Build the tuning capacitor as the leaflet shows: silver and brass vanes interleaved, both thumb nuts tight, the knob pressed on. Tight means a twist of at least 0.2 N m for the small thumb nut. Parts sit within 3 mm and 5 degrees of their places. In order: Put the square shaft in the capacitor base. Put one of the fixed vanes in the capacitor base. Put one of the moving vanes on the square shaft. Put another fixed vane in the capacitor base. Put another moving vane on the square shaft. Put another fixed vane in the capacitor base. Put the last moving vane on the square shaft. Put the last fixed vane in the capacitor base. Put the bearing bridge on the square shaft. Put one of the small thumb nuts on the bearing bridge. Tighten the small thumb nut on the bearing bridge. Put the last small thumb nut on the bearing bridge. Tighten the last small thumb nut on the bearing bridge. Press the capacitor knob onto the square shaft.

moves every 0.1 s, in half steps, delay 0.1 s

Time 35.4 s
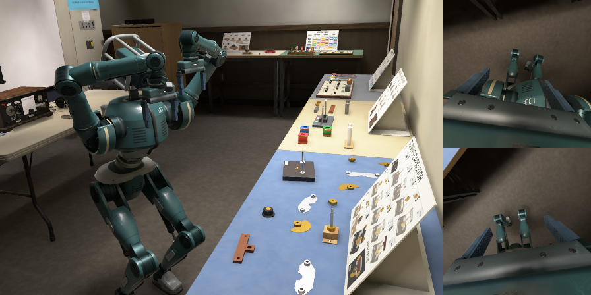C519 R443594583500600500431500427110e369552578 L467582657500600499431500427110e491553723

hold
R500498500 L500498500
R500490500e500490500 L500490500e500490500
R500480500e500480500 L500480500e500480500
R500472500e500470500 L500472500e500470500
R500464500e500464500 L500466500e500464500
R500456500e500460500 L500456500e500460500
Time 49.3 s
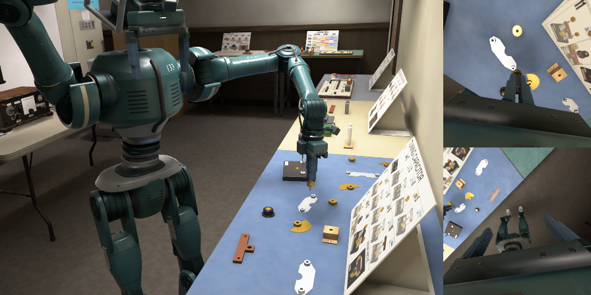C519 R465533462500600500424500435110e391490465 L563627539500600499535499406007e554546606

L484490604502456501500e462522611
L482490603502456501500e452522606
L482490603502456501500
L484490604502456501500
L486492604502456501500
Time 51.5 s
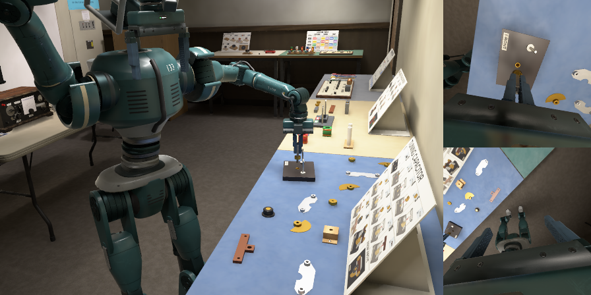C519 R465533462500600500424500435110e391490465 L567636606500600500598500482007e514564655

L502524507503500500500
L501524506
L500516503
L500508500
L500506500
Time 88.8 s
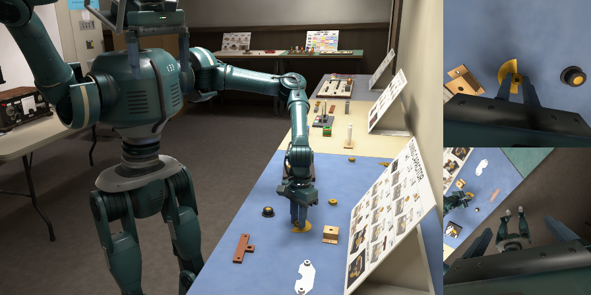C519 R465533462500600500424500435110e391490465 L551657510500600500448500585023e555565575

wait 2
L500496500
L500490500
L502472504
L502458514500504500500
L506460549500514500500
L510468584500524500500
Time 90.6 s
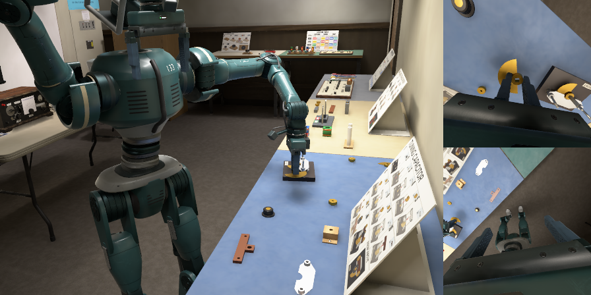C519 R465533462500600500424500435110e391491465 L559636571500600500505500600023e536554640

L514482607500532500500e420502573
L514486607500530500500e421502561
L514490597501528498500
L512492585501526498500
L511496567501520498500
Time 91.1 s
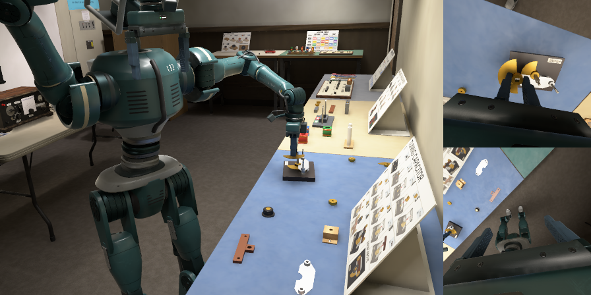C519 R465533463500600500424500435110e391490465 L562632602500600500535500594023e516553655

L507500547500514500500
L504500528500508500500
L503500517500504500500
L501500508
hold
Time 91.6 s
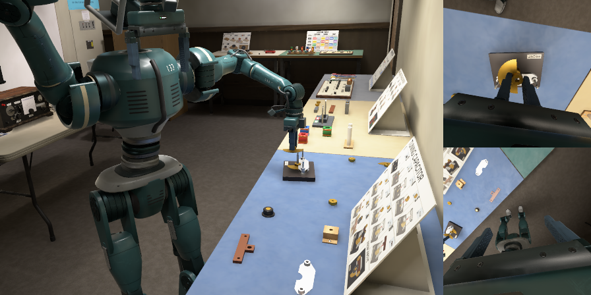C519 R465533462500600500424500435110e391490465 L563632609500600500542500591023e511552658

hold
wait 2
L509502494502502501500
L517504490
L520506490503500502500
L519506491e518508489
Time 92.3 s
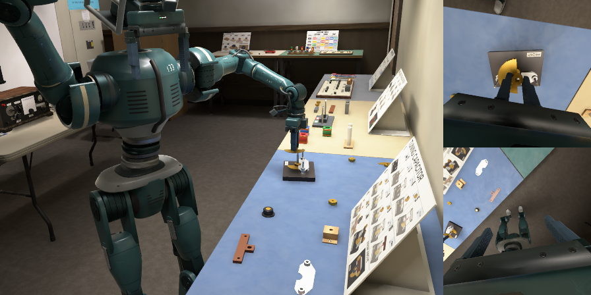C519 R465533462500600500424500435110e391490465 L566633608499600501543499590023e516552655

L511504495
L503504500
L500506500
L500506500
L500506500
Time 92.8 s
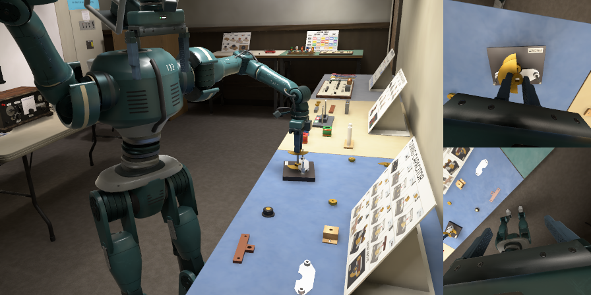C519 R465533462500600500424500435110e391490465 L567634607499600502543499590023e517553654

L500508500
L500512500
L500512500
L500510500
L500508500
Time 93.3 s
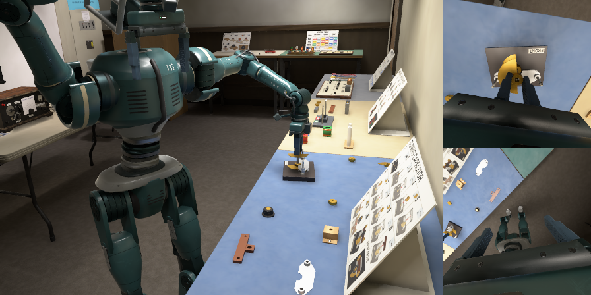C519 R465533462500600500424500435110e391490465 L568637607499600502543499590023e518553654

L500508500
L500510500
L500518500
L500528500
L500528500
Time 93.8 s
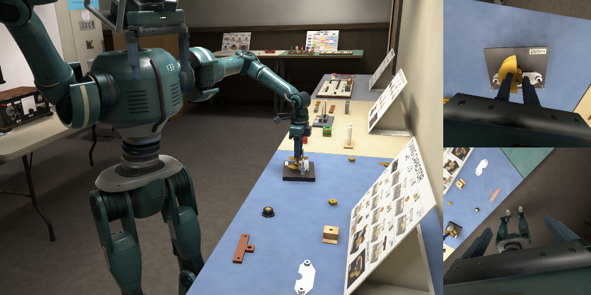C519 R465533462500600500424500435110e391490465 L567641607498600502543499590023e520553653

L502522501
L500516503
L500510500
hold
L500502500
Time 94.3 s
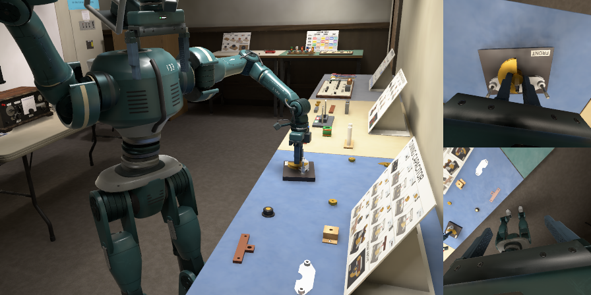C519 R465533462500600500424500435110e391490465 L568646608499600502543499590023e522553652

hold
hold
L500502500499500502515
hold
hold
hold
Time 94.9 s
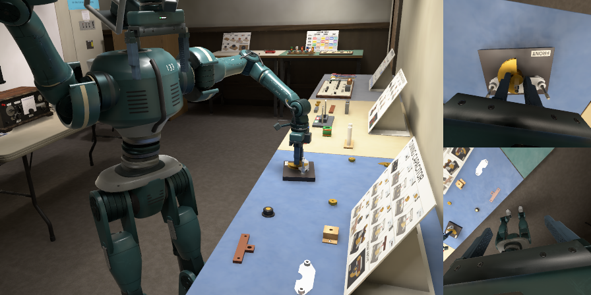C519 R465533462500600500424500435110e391490465 L568646608498600501543500590038e522553651

hold
hold
L500488500
L500468500500500497500e482502511
L500442500e468504521
